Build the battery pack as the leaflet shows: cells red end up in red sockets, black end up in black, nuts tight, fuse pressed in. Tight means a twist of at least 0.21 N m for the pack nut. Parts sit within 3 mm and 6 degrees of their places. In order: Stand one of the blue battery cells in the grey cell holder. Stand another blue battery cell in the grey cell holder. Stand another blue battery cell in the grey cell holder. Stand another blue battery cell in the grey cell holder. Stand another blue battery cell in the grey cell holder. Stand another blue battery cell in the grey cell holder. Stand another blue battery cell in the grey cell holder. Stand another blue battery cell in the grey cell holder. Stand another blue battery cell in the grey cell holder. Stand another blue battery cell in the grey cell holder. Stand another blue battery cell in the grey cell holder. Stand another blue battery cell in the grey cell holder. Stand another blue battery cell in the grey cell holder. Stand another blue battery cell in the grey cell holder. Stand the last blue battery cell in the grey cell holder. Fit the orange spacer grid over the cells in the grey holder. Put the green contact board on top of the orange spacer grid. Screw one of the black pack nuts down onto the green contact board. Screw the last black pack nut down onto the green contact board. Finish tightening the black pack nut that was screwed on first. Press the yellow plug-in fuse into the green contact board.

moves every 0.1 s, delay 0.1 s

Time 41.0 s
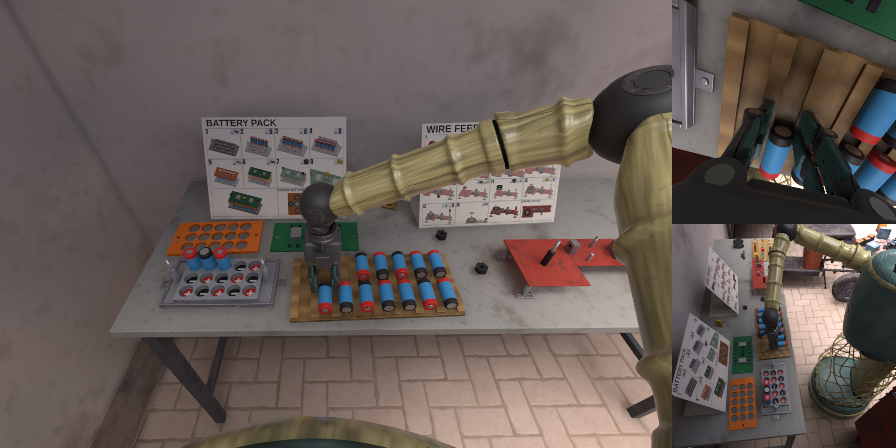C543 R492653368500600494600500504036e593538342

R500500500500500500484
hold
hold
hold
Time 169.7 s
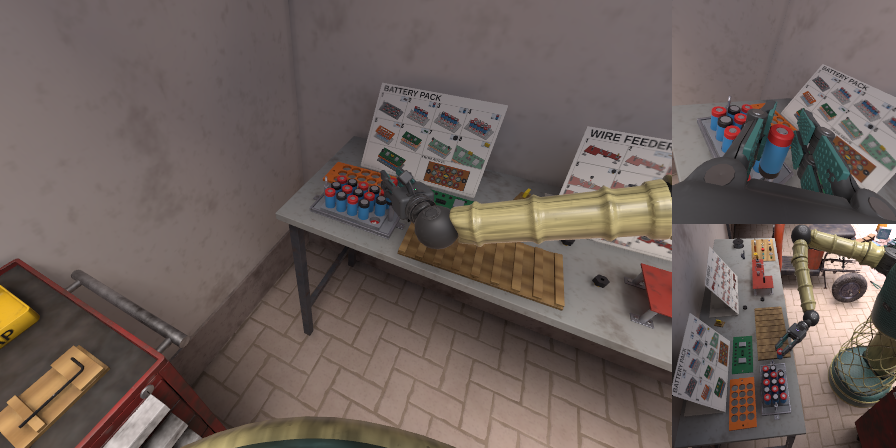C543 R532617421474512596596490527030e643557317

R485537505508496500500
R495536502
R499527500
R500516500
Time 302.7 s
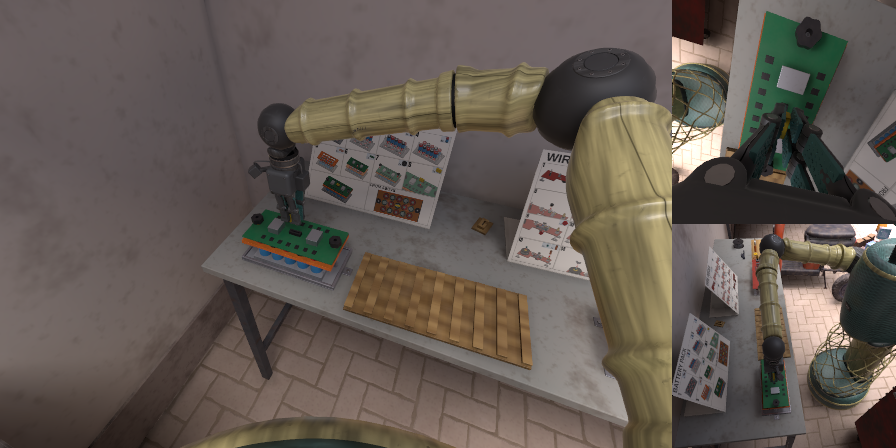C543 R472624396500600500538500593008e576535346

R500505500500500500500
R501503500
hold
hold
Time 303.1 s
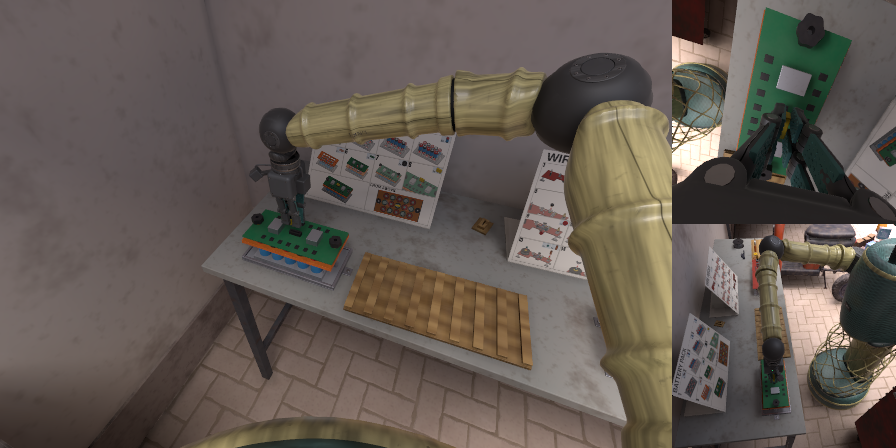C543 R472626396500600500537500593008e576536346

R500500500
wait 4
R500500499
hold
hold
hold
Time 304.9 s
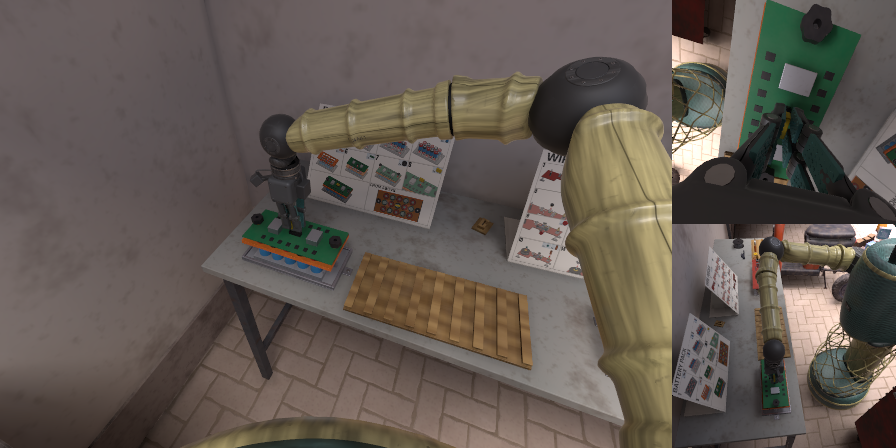C543 R472629395501600499538501592008e576537346

R500508500
R500509500
R500507500
hold
hold
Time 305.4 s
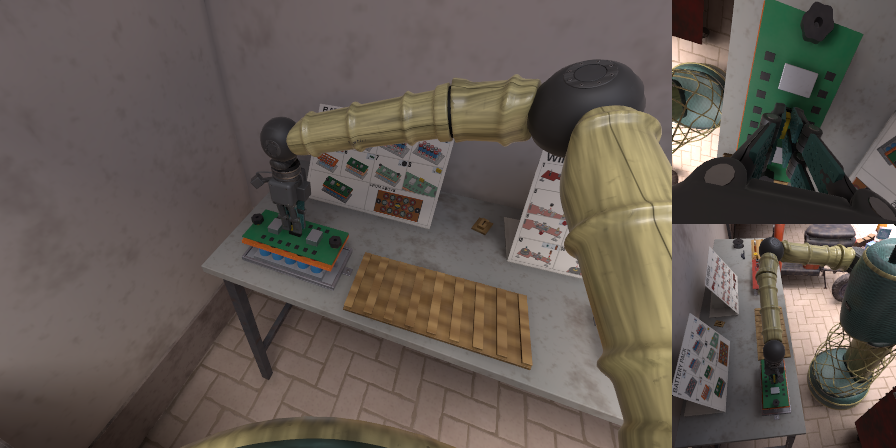C543 R472631396500600500538500592008e576538347

R500507499
R500509499
R500510500
R500512500
R500513500
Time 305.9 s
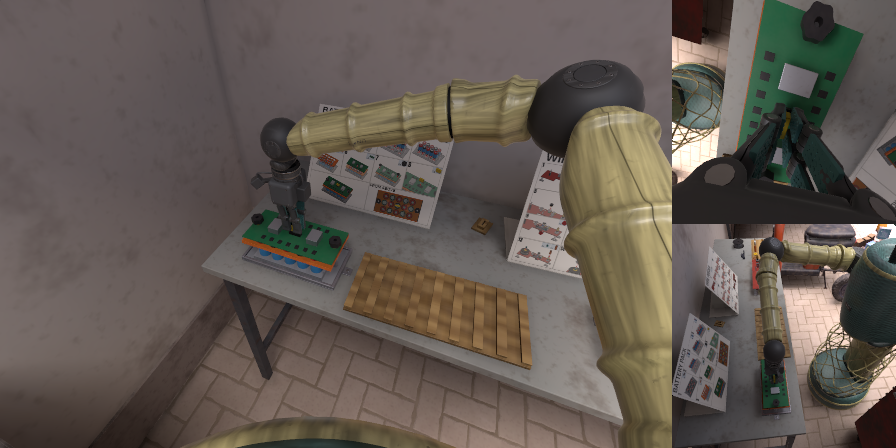C543 R472631396500600500538500592008e576538347

R500510499
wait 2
R500509499
R500507499
R500504499
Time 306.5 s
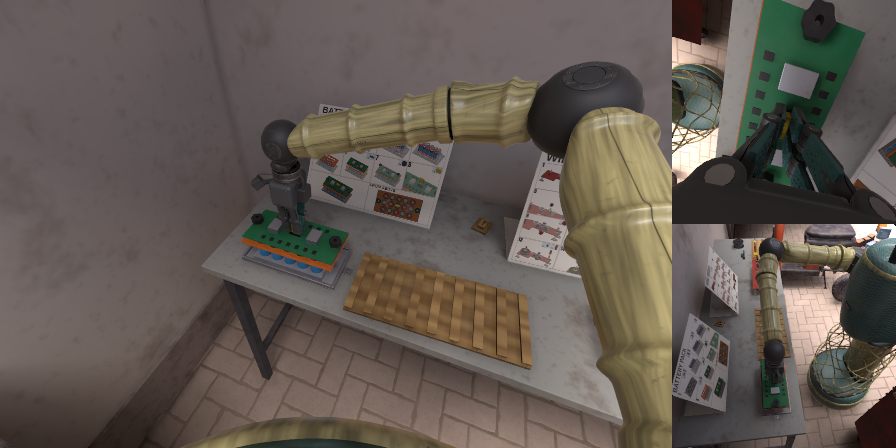C543 R472632396500600500538500592008e576538347

R500501499
R500500499
R500499499
R500498499
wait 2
R500499499
R500500499500500500521
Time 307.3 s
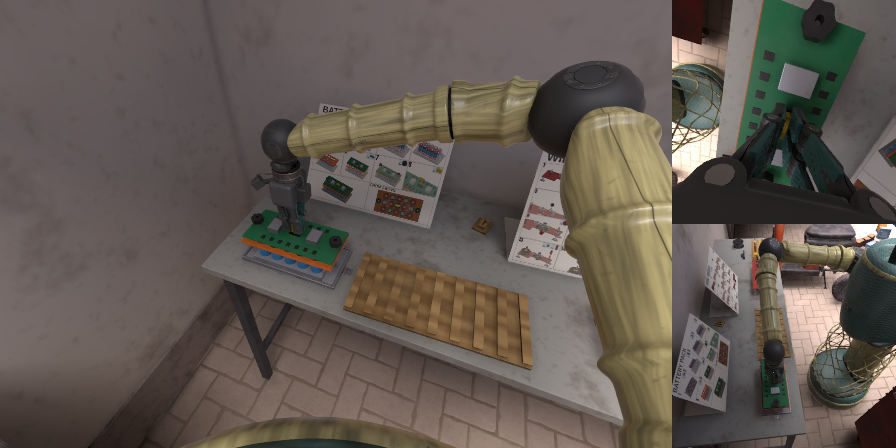C543 R472632395500600500538500592008e576538346

hold
hold
hold
R500498500500500499530
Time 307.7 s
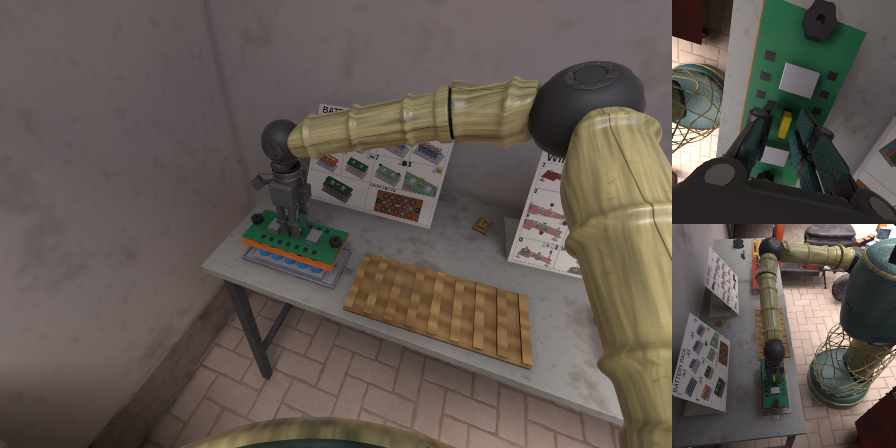C543 R472632395500600500538500592029e576538347

R501482498
R502464495
R504451490
R506447486
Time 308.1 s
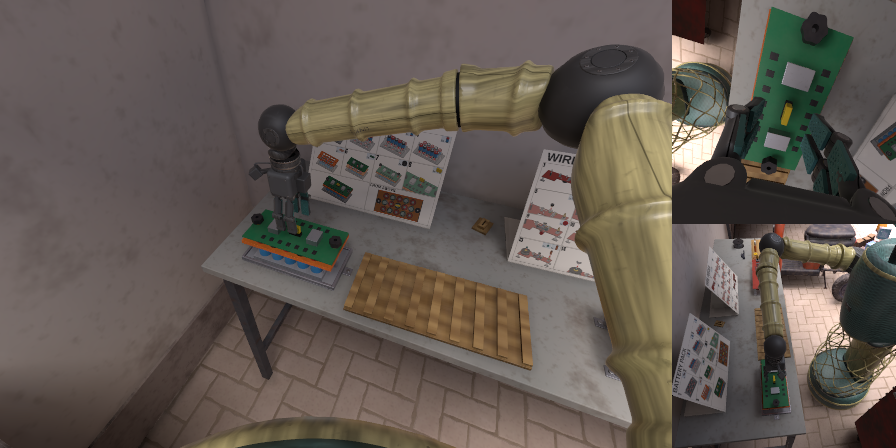C543 R473621394501600500538500592059e577534345

R508451485
R507460485499500500500
R505473489
R503483493
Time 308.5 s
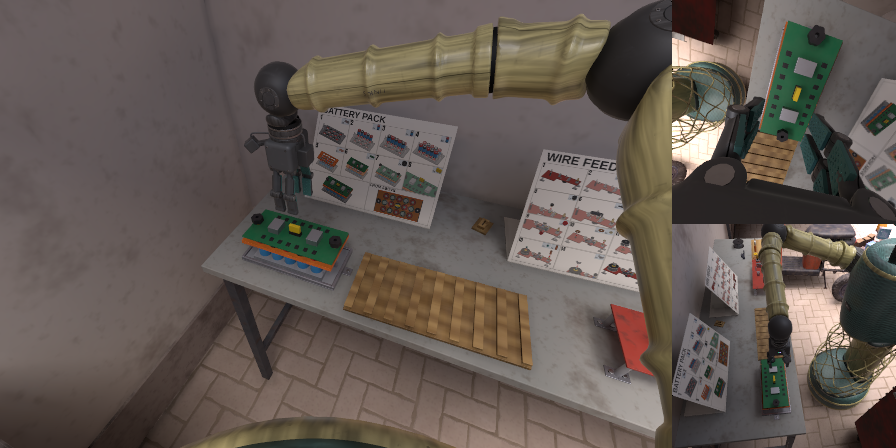C543 R476602387500600500538500592059e583522339

R501493497
hold
hold
R500500500
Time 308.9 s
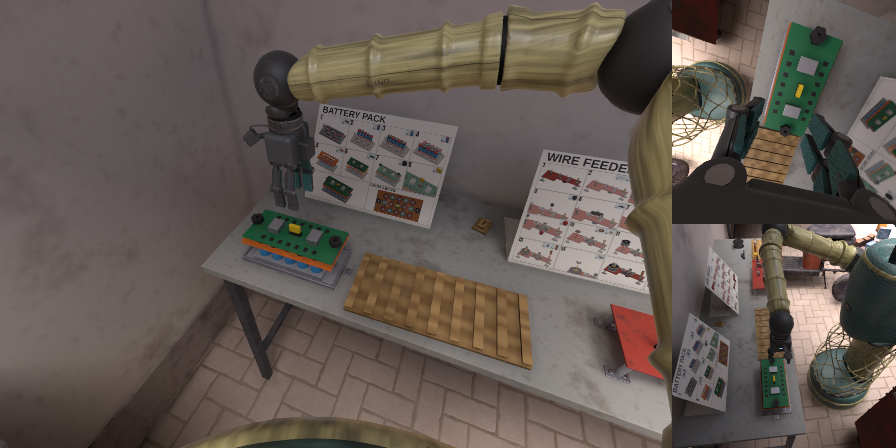C543 R477599386501600499538500592059e584520338

hold
hold
hold
hold
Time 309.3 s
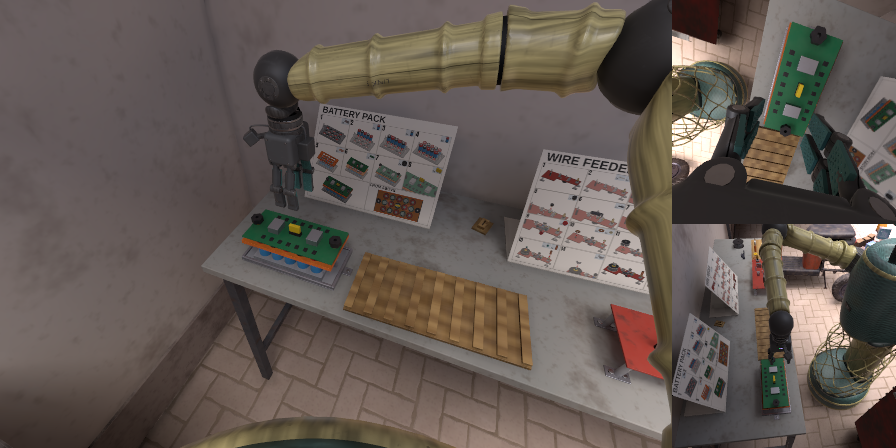C543 R477599386501600499538500592059e584520338

hold
hold
hold
hold
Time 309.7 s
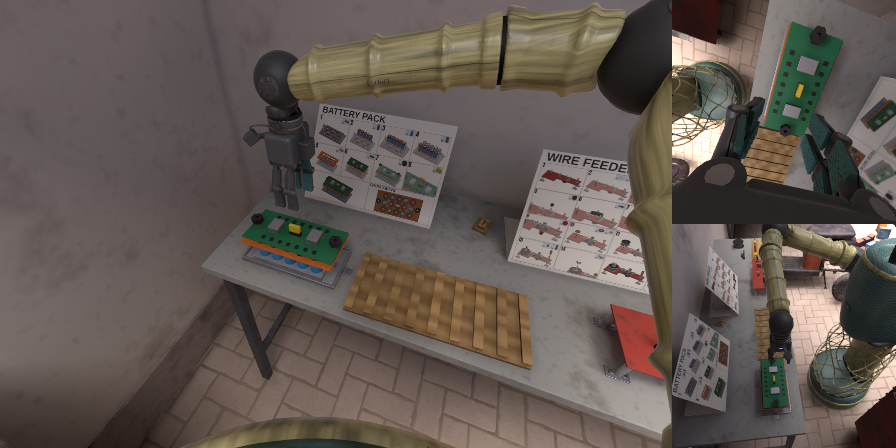C543 R477599386501600499538500592059e584520338

done
